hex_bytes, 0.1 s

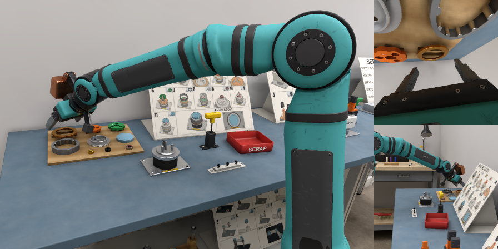R -373 351 824, -61 67 42, -57 0 -82, 89. Camera 1258, 3 37 93, 100 -8 0

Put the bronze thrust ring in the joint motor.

8307FD82E8008008002FB
